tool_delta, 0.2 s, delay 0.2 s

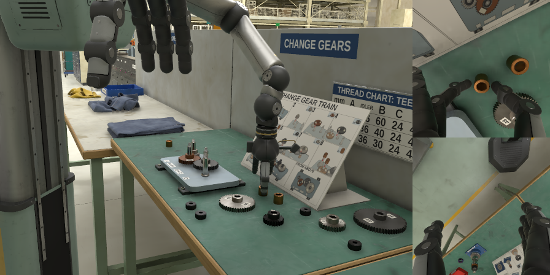R -67 28 402, 0 100 0, 28 0 96, 126, tips 0 -75 145, 23 74 147, 0 74 147, -23 74 147. L 174 421 1091, 0 100 1, -9 1 -100, 33, tips 0 26 145, 23 -98 133, 0 -24 147, -23 -100 131. Base. Camera 450, 0 25 97, 100 -2 0

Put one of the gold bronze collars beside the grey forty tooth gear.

R500500500500500500500 L500500504500500500473t500472489i500501501m500540480r500503502 B500500500
